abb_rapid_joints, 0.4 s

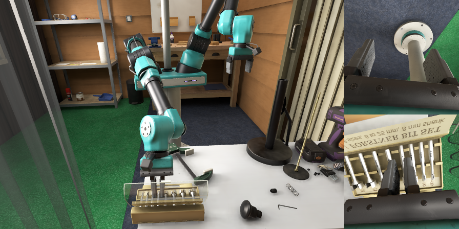R joints -2 90 37 -48 30 42, 938 -175 50, 51 -6 -86, -14 -99 -1, 12. L joints -5 27 125 -36 35 35, 517 263 300, 0 0 -100, 0 -100 0, 84. Camera 1363 -190 496, -90 14 -42, 16 99 -3
T_ROB_R: MoveAbsJ [-2.1,89.6,36.9,-48.0,30.1,42.3], vmax, fine, tool0;
T_ROB_R: g_MoveTo 11.5;
T_ROB_L: MoveAbsJ [-4.7,26.7,125.1,-35.7,35.5,35.4], vmax, fine, tool0;
T_ROB_L: g_MoveTo 84.2;

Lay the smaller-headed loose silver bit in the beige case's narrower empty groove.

T_ROB_R: MoveAbsJ [-4.3,74.4,61.0,-50.3,30.8,49.5], vmax, fine, tool0;
